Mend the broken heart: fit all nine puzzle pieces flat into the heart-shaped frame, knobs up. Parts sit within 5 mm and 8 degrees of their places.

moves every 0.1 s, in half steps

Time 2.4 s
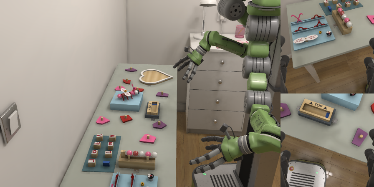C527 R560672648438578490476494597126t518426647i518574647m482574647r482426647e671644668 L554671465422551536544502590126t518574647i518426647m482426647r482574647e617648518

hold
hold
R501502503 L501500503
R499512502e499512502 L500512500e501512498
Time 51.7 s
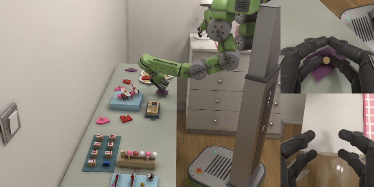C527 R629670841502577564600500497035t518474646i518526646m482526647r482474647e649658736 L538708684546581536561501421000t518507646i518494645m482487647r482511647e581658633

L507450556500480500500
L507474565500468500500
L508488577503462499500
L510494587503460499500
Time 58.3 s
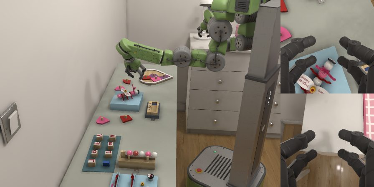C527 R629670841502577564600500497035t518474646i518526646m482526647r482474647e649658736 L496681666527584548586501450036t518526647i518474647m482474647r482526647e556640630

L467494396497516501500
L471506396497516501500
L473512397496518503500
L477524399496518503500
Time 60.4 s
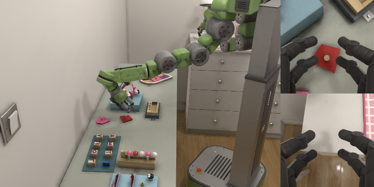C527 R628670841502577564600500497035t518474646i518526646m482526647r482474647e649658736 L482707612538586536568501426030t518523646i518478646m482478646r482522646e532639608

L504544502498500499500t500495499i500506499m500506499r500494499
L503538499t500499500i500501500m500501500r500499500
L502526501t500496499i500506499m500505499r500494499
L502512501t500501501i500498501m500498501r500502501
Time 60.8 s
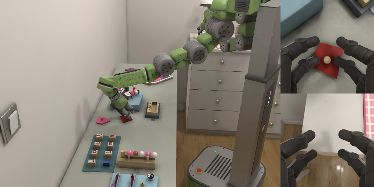C527 R628670841502577564600500497035t518474646i518526646m482526647r482474647e649659736 L482715612539585535568500426024t518521646i518480646m482480646r482519646e531642608

hold
hold
Lt500495500i500504500m500504500r500496500
Lm500504500
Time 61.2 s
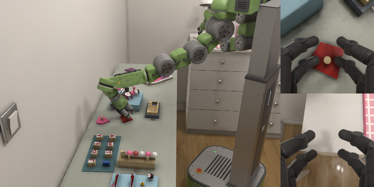C527 R629670841502577564600500497035t518474646i518526646m482526647r482474647e649659736 L482715612538586535568500426025t518521647i518480647m482480646r482520647e531642608

Lt500495500i500505500m500505500r500495500
Lt500495500i500505500m500504500r500495500
Lt500495500i500505500m500504500r500496500
Lt500495500i500505500m500504500r500495500
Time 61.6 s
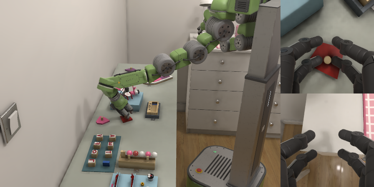C527 R628670841502577564600500497035t518474646i518526646m482526647r482474647e649659736 L482715612538586535568500426011t518513647i518486647m482485646r482514647e531642608

Lt500495500i500505500m500504500r500495500
Lt500495500i500505500m500505500r500499500
Lt500495500i500505500m500499500r500501500
Lt500495500i500505500m500499500
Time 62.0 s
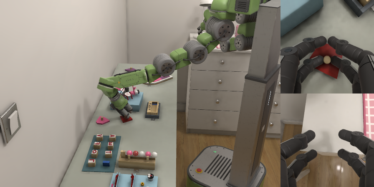C527 R628670841502577564600500497035t518474646i518526646m482526647r482474647e649659736 L482715612538586535568500426000t518507647i518492647m482487647r482514647e531642608

Lt500499499i500502499m500504499r500496499
Lt500496498i500507497m500509497r500490497
Lt500498498i500504497m500507498r500493498
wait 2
L503478499
L504452502
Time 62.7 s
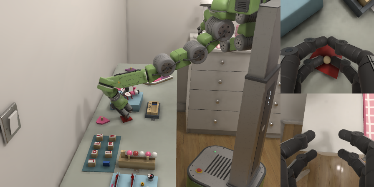C527 R628670841502577564600500497035t518474646i518526646m482526647r482474647e649659736 L482714612538586535568500426000t518506646i518493646m482488647r482513647e531642608

L504424511500498500500
L507408528500494500500
L510406549500486500500
Re499502502 L514414569501478498500e533464529
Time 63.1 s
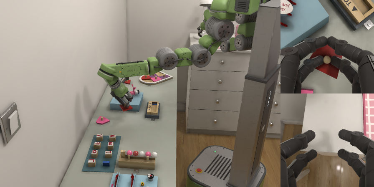C527 R628670841502577564600500497035t518474646i518526646m482526647r482474647e649659736 L483697618535586536571500430000t518506646i518493646m482488647r482513647e535633611

L516422580503474499500
Re499502502 L514426584503474499500e538480533
Re499504502 L517434587501474498500e537490535
Re499504502 L517438592501472498500e539494536
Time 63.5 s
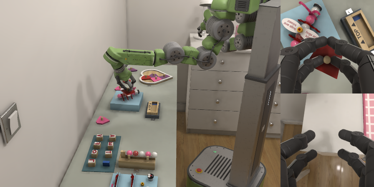C527 R628670841502577564600500497035t518474646i518526646m482526647r482474647e649659737 L485682635528586542583500444000t518506646i518493646m482488647r482513647e544630618

L519448597503470499500
L521458601503468499500
Re501492498 L526474605503466499500e546534535
L527486608503466499500
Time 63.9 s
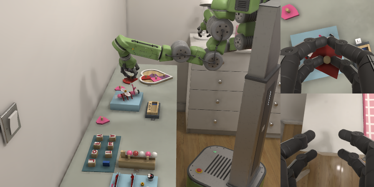C527 R629670841502577564600500497035t518474646i518526646m482526647r482474647e649659736 L489673656518586548594500465000t518506646i518493646m482488647r482513647e554632626

L530500607503466499500
L530506605502466501500
L533514604502464501500
L537516601502464501500
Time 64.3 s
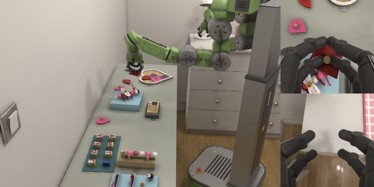C527 R629670841502577564600500497035t518474646i518526646m482526647r482474647e649658736 L495675679505586551599501489000t518506646i518493646m482488647r482513647e565641632

L537522599502466501500
L540526598502466501500
L541530596503466499500
L544530595501466498500
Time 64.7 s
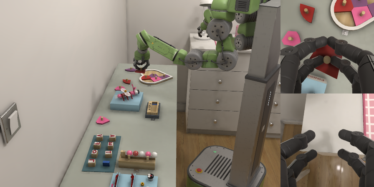C527 R629670841502577564600500497035t518474646i518526646m482526647r482474647e649658736 L503680700492586551599500515000t518506646i518493646m482488647r482513647e576647637

L545532596500466500500
L548532595502466501500
L549532594502466501500
L552532593502468501500
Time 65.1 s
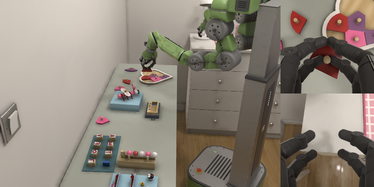C527 R629670841502577564600500497035t518474646i518526646m482526647r482474647e649658736 L512687720480586547592500538000t518506646i518493646m482488647r482513647e582650641

L554532592502468501500
L556532588500466500500
L556532588500466500500
L558532589500466500500
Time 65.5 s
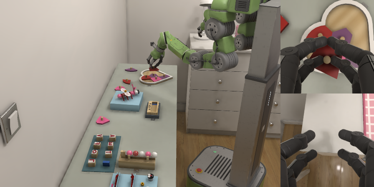C527 R629670841502577564600500497035t518474646i518526646m482526647r482474647e649658736 L523694739469586541580501560000t518506646i518493646m482488647r482513647e585651650

L560532585502466501500
L558534580502466501500
L545540561500474500500
L531542539500484500500
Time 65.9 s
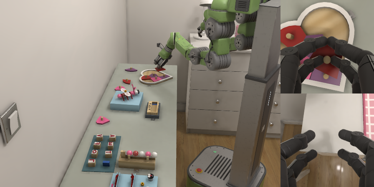C527 R629670841502577564600500497035t518474646i518526646m482526647r482474647e649658736 L534701756460586533565501576000t518506646i518493646m482488647r482513647e587650663

L515544516
L505540503
L501524498
Le499530497
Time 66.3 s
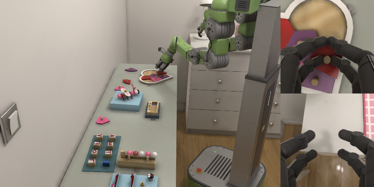C527 R629670841502577564600500497035t518474646i518526646m482526647r482474647e649658736 L536710758459586531562501578000t518506646i518493646m482488647r482513647e587652665

Re499498502 Le500528500
hold
hold
L499498497
